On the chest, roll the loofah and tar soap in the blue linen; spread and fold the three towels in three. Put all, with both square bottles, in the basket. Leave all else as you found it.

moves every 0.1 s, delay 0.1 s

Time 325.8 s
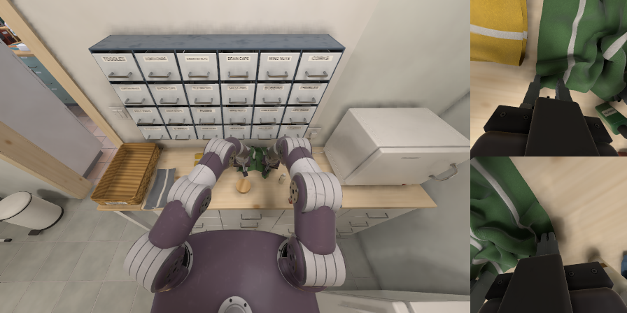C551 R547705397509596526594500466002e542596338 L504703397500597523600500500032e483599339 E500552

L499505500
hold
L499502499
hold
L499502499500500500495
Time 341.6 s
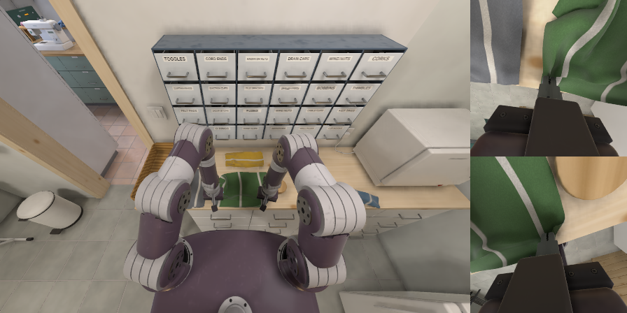C551 R533705341500600502598500479002e536579325 L469704342500600500600500500003e467578334 E500552

R500504502499498500500 L500504499
R500504502499498500500 L500505499
R500504501 L500505500
R500504501500499500500
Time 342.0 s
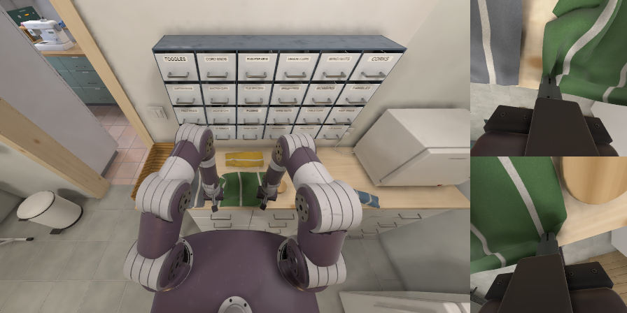C551 R533706343500600500598500482002e536580328 L469704342500600501600500500003e467578335 E500552

hold
hold
R502503500501500500510 L498505499499500500510
R504503500501500500515 L496505499499500500514
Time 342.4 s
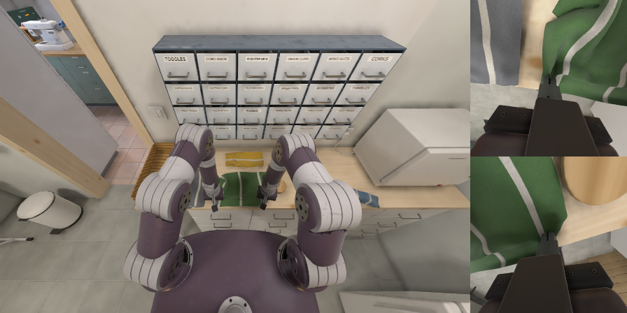C551 R533706343500600500598500483008e536581328 L469704343500600501600500500003e467579335 E500552

R505503499 L495503500
R505503498500500501508 L495502500500500500508
R504503497 L495502500
R504503497499500500508 L495502499499500500508
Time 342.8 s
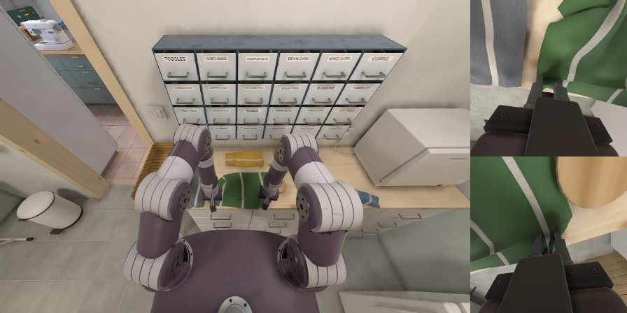C551 R535706343500600501599500483024e538580328 L467705342500600501600500500024e465579335 E500552

R505503497 L495502499
R505503497 L495502499
R504503497
hold
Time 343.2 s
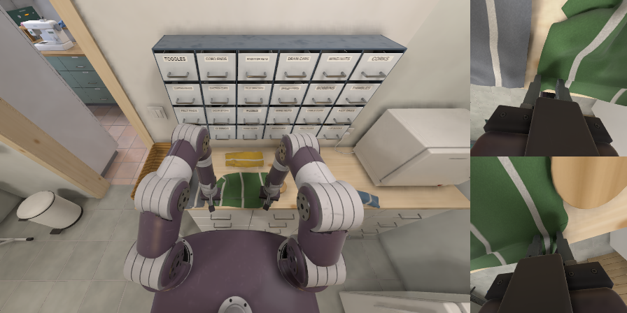C551 R537706342500600500599500483032e538580328 L466705342500600500600500499032e464579336 E500552

hold
hold
L497496500
L497490502
L498482507
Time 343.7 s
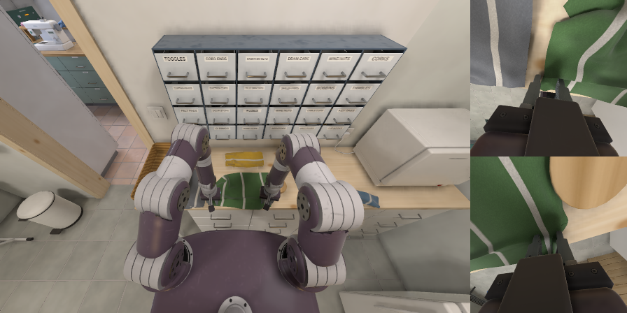C551 R537706342500600500599500483032e539580327 L465705342500600500600500499032e464578335 E500552

L499476512501500500494
L498476517502500500500
L498479524503500500500
L498483530505500500500
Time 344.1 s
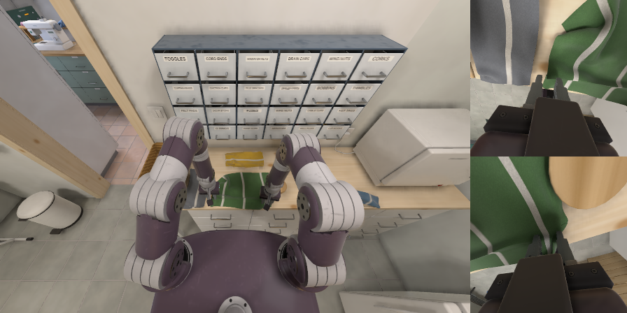C551 R537706342500600500599500483032e539580327 L464696347500600502600500500026e461571333 E500552

L499486534506500500496
L499491527505500500500
L500495519
L500498510502500500500
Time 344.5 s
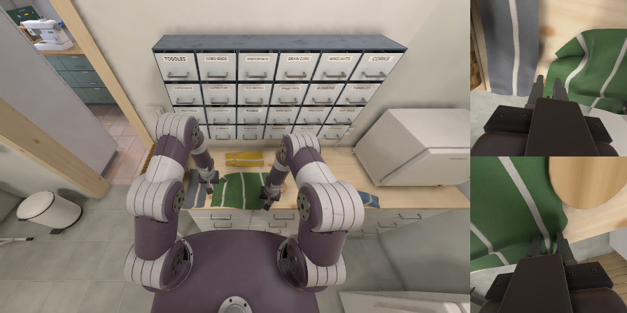C551 R537706342500600500599500483032e539580327 L463690360500600509600500500022e459568332 E500552

hold
hold
hold
hold
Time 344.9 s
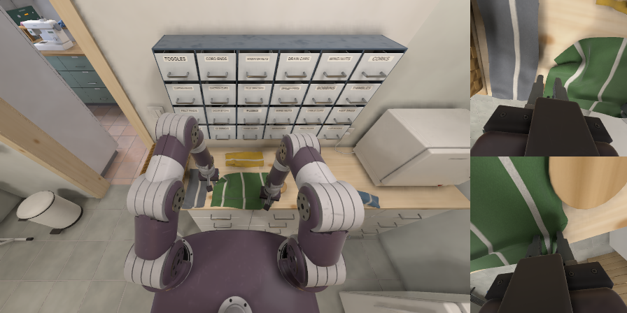C551 R537706342500600500599500483032e539580327 L463689363500599510600500500022e459568332 E500552

hold
L501500499
L502500499
hold
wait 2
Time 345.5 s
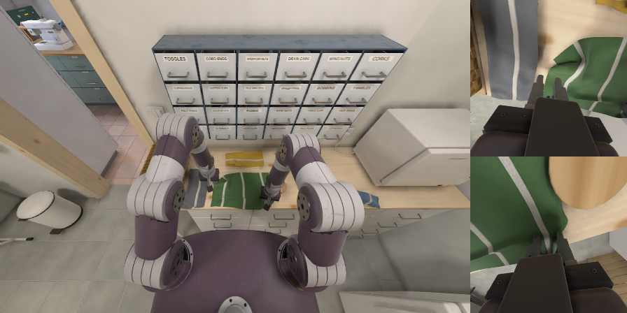C551 R537706342500600500599500483032e539580327 L464690363500599510600500500022e459568332 E500552

L501499501500498500500
L503500504499495500495
L506501507499491501500
L508503508499487501500
L509505509498486500500
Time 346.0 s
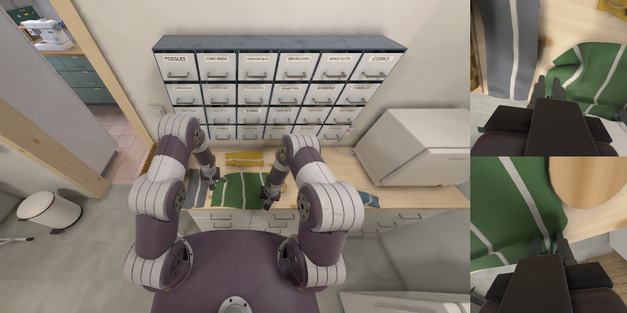C551 R537706342501600500599500483032e539580327 L465690365499600509600500510017e462570333 E500552

L508506509498486499493
L508508508499486499500
L508509508499486499500
L508509508498486499500
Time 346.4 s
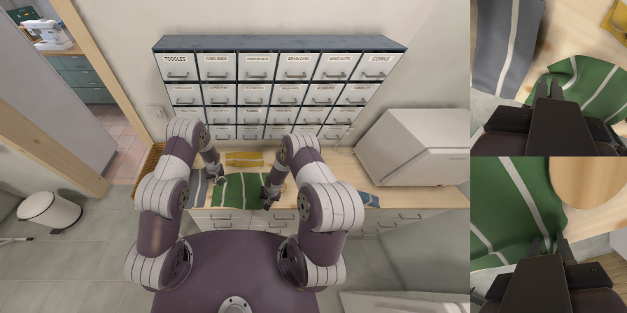C551 R537706342501600500599500483032e539580327 L469693369498600506595500531010e464575336 E500552

L507510508498486499500
L506511506499486499500
L506512506499486499503
L507515506499486499500
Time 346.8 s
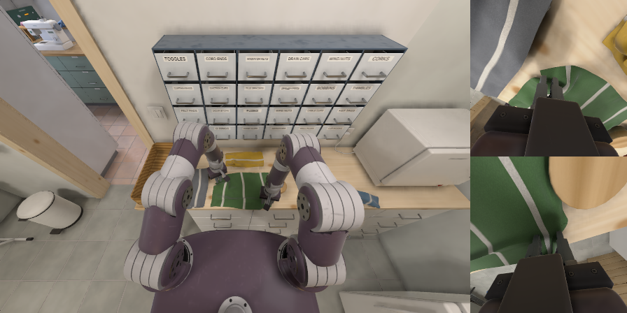C551 R537706342500600500599500483032e539580327 L472698373498600503586500551010e465582339 E500552

L506517505499487499495
L504514503499490499500
L503509502499493499500
L502504500
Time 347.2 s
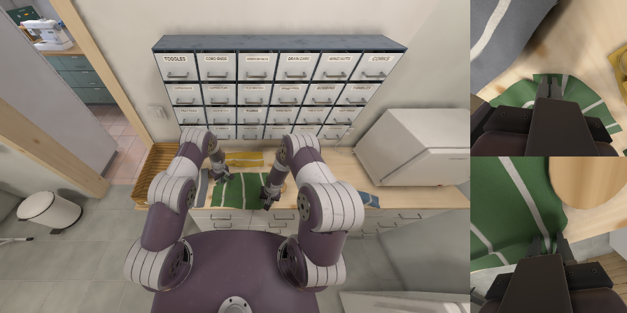C551 R537706342500600500599500483032e539580327 L474705375500600500575500566007e466588341 E500552

L501503498501500500497
L500503499501500500500
L500503499500500500508
hold
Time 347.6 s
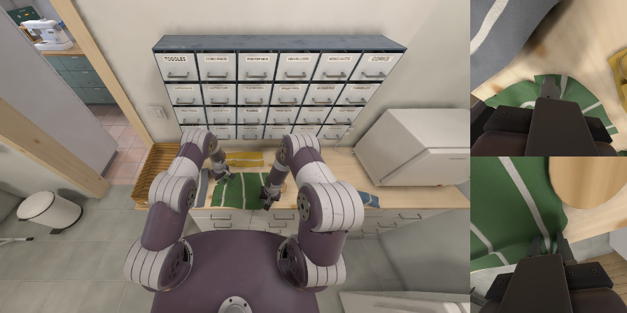C551 R537706342500600500599500483032e539580328 L474705376500600500574500567000e466588341 E500552

hold
hold
L499503500501503500500
R500503499 L497503503501506500500
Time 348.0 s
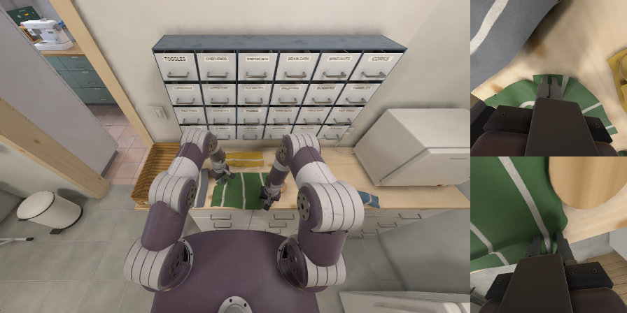C551 R537706342500600500599500483032e539580327 L474705376500600500575500566006e466588341 E500552

R499503500 L495503507501511501500
R498503500 L493503510502515501500
R498502501500500501497 L493503512503517501500
R498502501500500501509 L493503512503517501500
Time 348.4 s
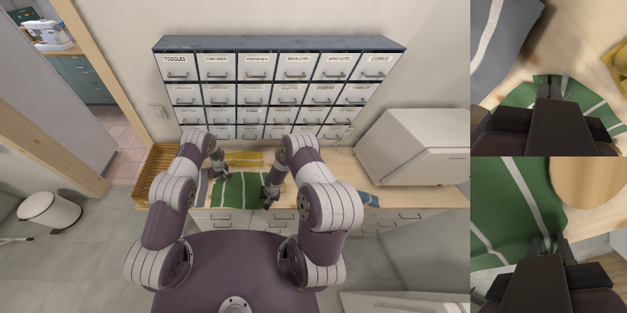C551 R537706343500600500599500483029e538580328 L472705380499600502587500550006e464590343 E500552

R497502501 L494503511503516501500
L494502511504516502500
R498502501 L495502511505517502500
R498502501 L496502511505517501500
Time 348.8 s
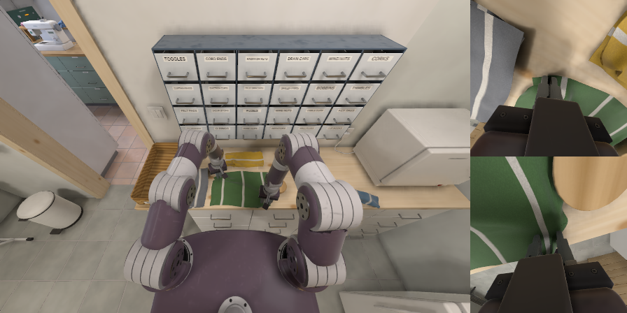C551 R536706343500600500599500483032e538580328 L470705385498600506595500531006e463591343 E500552

R497502501 L496502511505516501500
L496502510505515501500
R498502500 L497502507505512500500
L498502504504508500500
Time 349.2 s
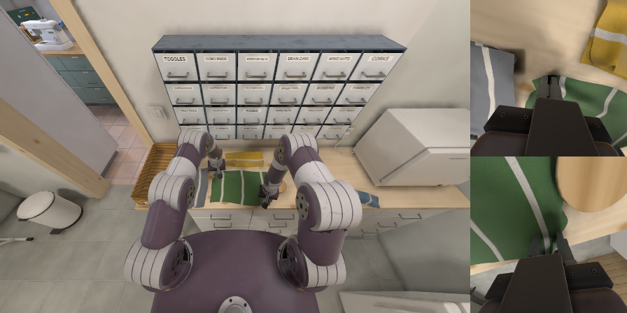C551 R535706344500600500599500483032e537581328 L469704389499599513600500509006e462591343 E500552

hold
hold
hold
R500502498500500500506 L498503500
R500502498500500500512 L497503500500501500500
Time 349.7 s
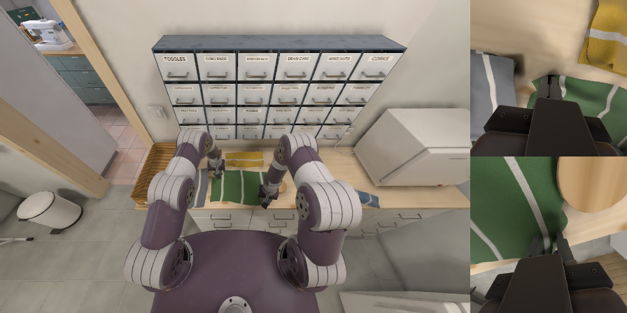C551 R535706344500600500599500483032e537581328 L469704390499599516600500504006e462591343 E500552

R500502497 L497502499
R500502497500501500507 L497502499
R501502496 L496503499
R501502496499500501506 L496502498
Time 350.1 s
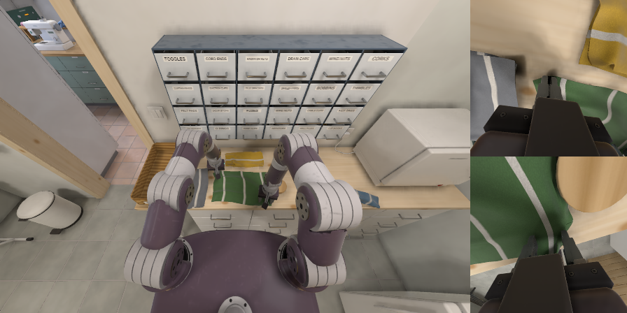C551 R535706344501600501598500483050e537580328 L468704390500599515600500504006e461591343 E500552

R501502496 L497502498
L497502499
hold
R500502497
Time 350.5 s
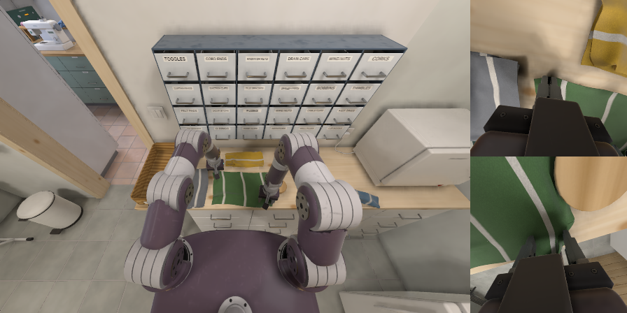C551 R536706343500600500599500483056e538580328 L467704390500599516600500503006e461591343 E500552

hold
hold
R498502498
R495502498
R491502499
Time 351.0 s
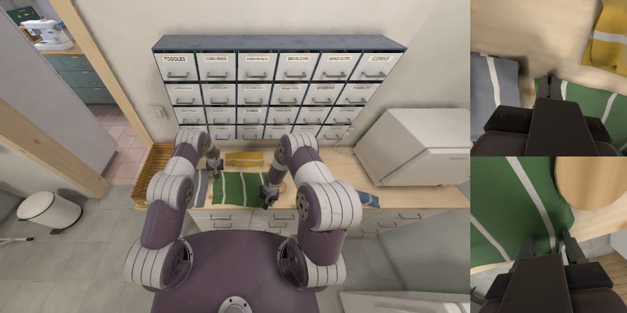C551 R535706343500600500598500483057e537580328 L467704390500599516600500503006e461591343 E500552

R488502499
R490502499
R493502500
R496502500500500500497
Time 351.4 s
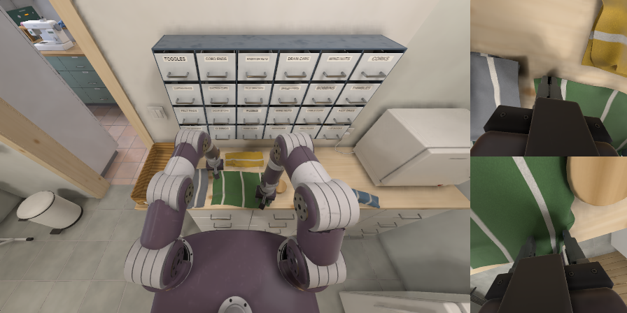C551 R531706343500600500598500483057e534580328 L467704390500599516600500503006e461591343 E500552

R498502499500500500509
R498502499500500501500
hold
hold
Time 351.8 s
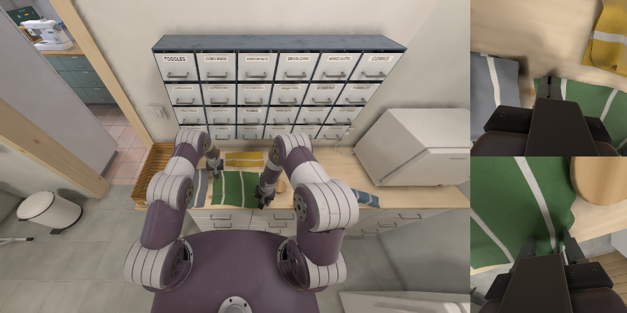C551 R531706343501600500598499483056e533581328 L467704390500599516600500503006e461591343 E500552

hold
R499496499
R498490499500500501494
R493483501500499501500
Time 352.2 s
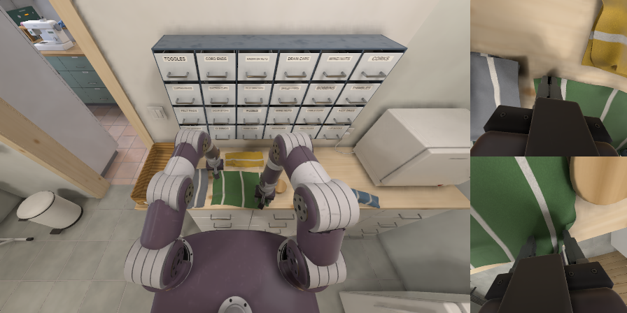C551 R531704343500600500598500483050e534579327 L467704390500599515600500503006e460591343 E500552

R487479502500498500493
R477481504500495500500
R469485505500492500493
R466491504500492500500
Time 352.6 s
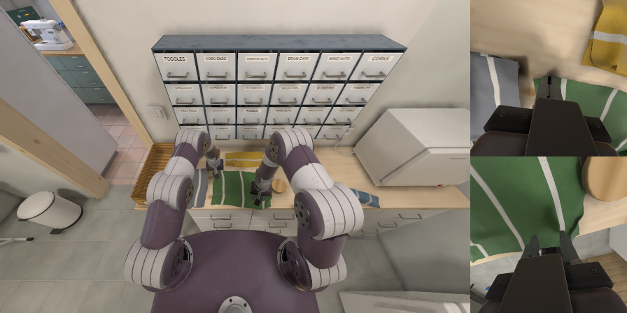C551 R523697345500600500599500488035e530573324 L467704390500599516600500503006e460591343 E500552

R466495502500493500496
R467499501500495501500
R468501500500496501493
R475503499
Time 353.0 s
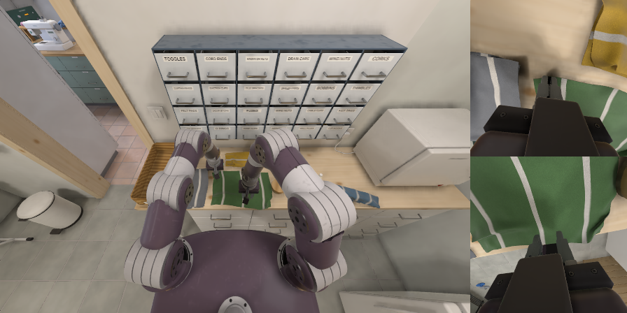C551 R509695346500600500600500498024e520573322 L467704390500599515600500503006e461591343 E500552

R484503500500499500500
R493502500500499501500
hold
hold
